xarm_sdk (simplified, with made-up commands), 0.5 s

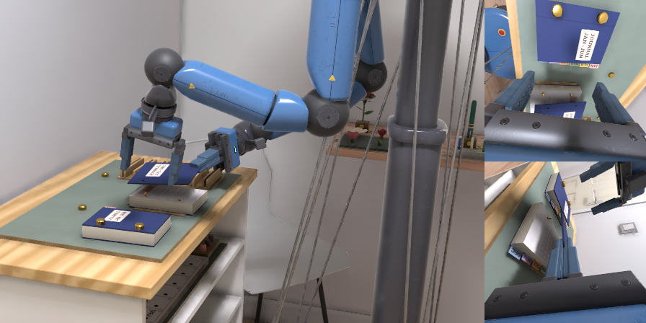R 363 50 951, 47 85 -23, 14 18 97, 2. L 418 245 992, 17 -16 -97, 98 -8 19, 94. Base. Camera 11 1573 1412, 16 -95 -27, -98 -17 4
right.set_servo_cartesian([363.0, 50.3, 951.4, 103.2, -2.0, 150.8])
right.set_gripper_position(17)
left.set_servo_cartesian([417.9, 245.3, 991.9, 169.1, 8.2, 83.6])
left.set_gripper_position(850)
base.move(0.0, 0.0, 0.0)

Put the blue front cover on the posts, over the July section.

right.set_servo_cartesian([351.2, 63.3, 933.5, 97.5, 0.2, 153.6])
right.set_gripper_position(0)
base.move(0.0, 0.1, 0.0)
